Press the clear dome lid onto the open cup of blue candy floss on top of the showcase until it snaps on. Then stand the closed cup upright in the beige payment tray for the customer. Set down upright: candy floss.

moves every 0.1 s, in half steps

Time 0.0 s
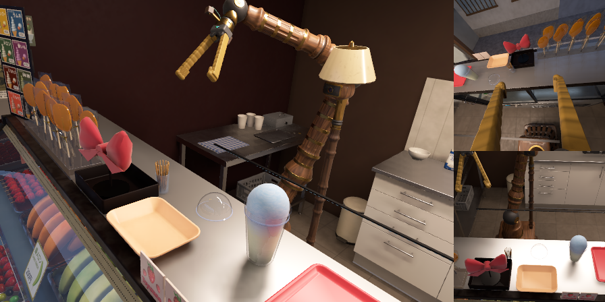C522 R469546524461572442425513565140

R500500500500500500466
R502502493
R505508483502498499500
R509516467504494499500
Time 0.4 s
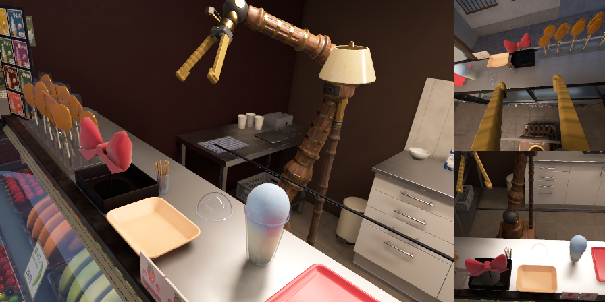C522 R469547521462573443425512565137

R514526450506490498500
R516532441508488499500
R517534436508488499500
R518534434508488497500
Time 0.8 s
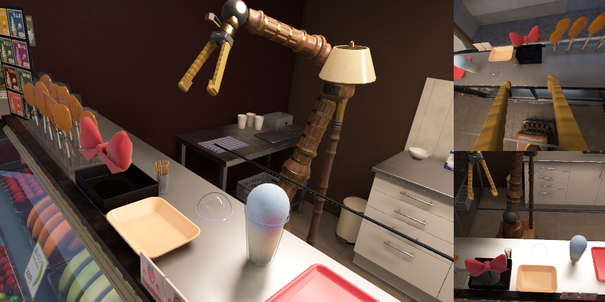C522 R473554508467577445420508559106

R519534431508488497500
R521536428508488497500
R520538427508486497500
R521540424508486497500
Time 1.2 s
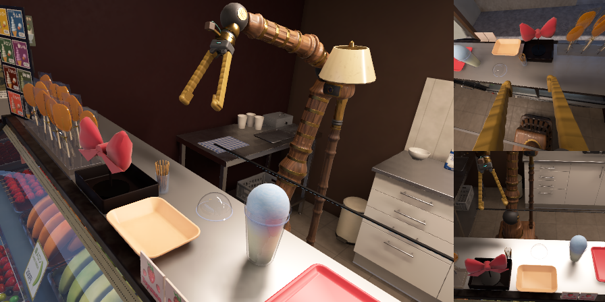C522 R477563492473582449415505553106

R522542421508486497500
R523542417509484497500
R522544415509484497500
R524546414509484497500
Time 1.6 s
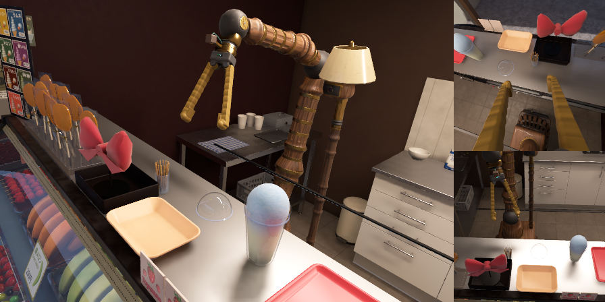C522 R482572473479586454410502544106

R523546413509484495500
R523546413509484495500
R523544413509484497500
R523544413509486497500
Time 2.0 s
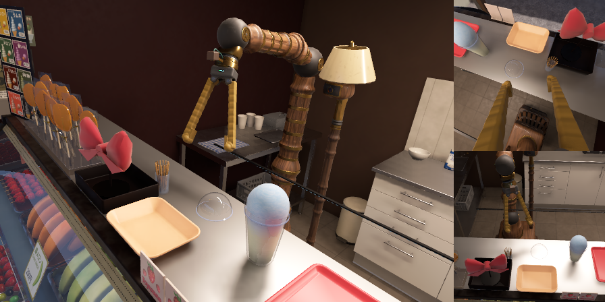C522 R487582454486590460406500534106

R523546413509486497500
R523544413509484497500
R522542415509484495500
R520540422509486495500
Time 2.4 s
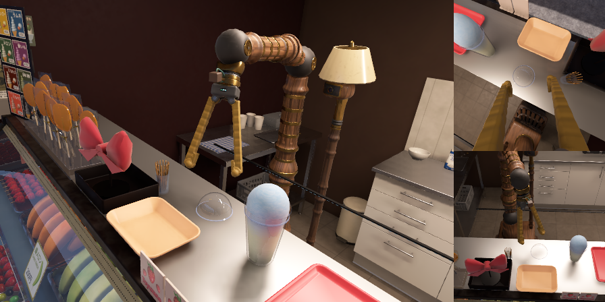C522 R492591437491594466403499524106

R518534434508488497500
R514524452504492499500
R509514471501496497500
R504506488
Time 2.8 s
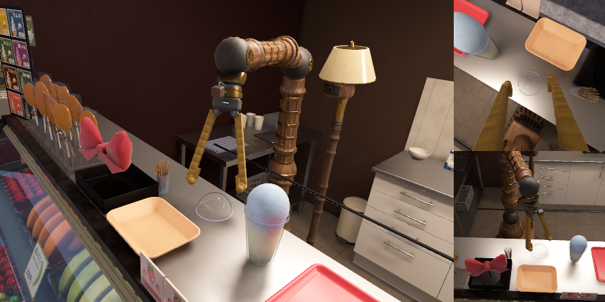C522 R495597425494595470402500518106

R501502497499498498500
hold
hold
hold
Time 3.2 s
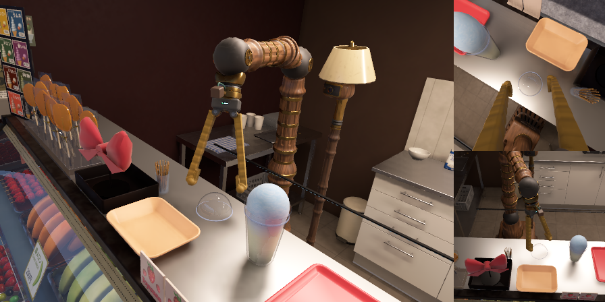C522 R495597425495595470402500517106

R500508500
R499518498
R499534498
R499546498
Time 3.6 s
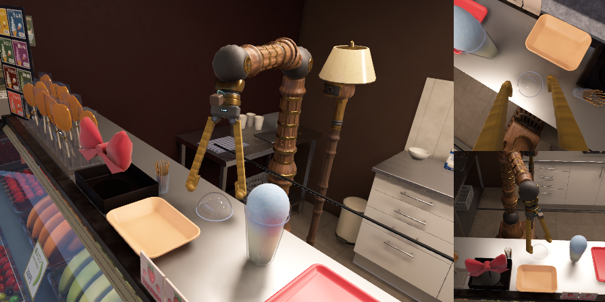C522 R495603425495595470402500517106

R500548500
R500540500500500500474
R500528500
R500518500
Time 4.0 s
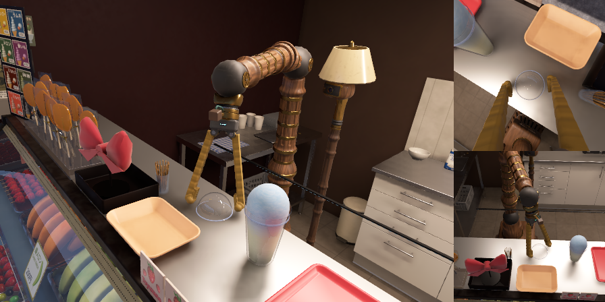C522 R495611425495595470402500517105

R500510500
hold
hold
hold
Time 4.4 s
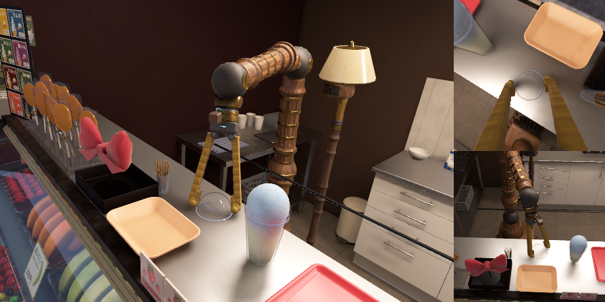C522 R495612425495595470402500517089

hold
hold
R500486500
R500470500
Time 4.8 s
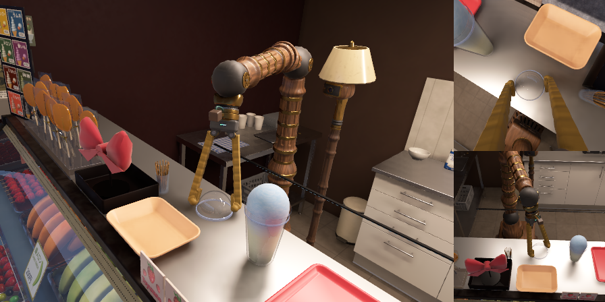C522 R495610425495595470402500517088

R504444494500498500500
R508424488500496500500
R514410480500496500500
R519404472500494500500
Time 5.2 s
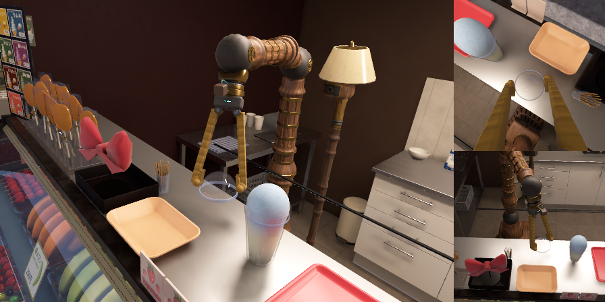C522 R497592421495595470401500515088

R522402466500494500500
R522404462499496498500
R526410456499496498500
R533416450499494498500
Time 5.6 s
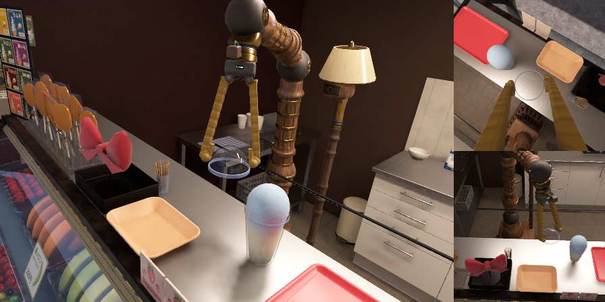C522 R503571413496595470401500512088

R539428439499494498500
R548442427497494499500
R553464419497494499500
R554486414499494498500
